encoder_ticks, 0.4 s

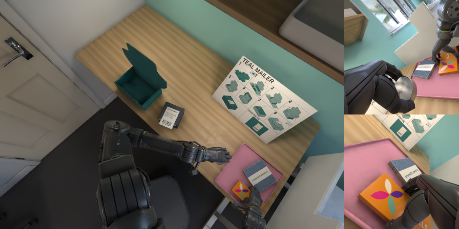R joints 22 9 -46 71 11 -44 17, 514 -5 816, 2 1 -100, 89 46 2, 66, tips 13 -2 104, 18 77 105, 3 78 105, -10 77 102, -22 73 92. L joints -18 46 -19 122 9 -28 29, 421 201 954, 38 -15 -91, -85 34 -41, 48, tips 12 -10 104, 18 -70 105, 4 -71 105, -10 -65 102, -23 -66 92. Torso joints 881. Base. Camera 185 220 1736, 12 32 -94, 94 -33 1
2296,2145,1521,2852,2172,1551,2240,66,13,-2,104,18,77,105,3,78,105,-10,77,102,-22,73,92,1847,2567,1837,3439,2146,1734,2373,48,12,-10,104,18,-70,105,4,-71,105,-10,-65,102,-23,-66,92,881,0,0,2048

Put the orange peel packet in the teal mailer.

2298,2150,1523,2874,2181,1527,2239,48,14,36,99,17,57,104,3,68,104,-10,71,102,-23,73,92,1847,2567,1837,3439,2145,1733,2373,33,15,-37,98,17,-55,104,4,-60,104,-10,-63,102,-23,-66,92,881,0,0,2048
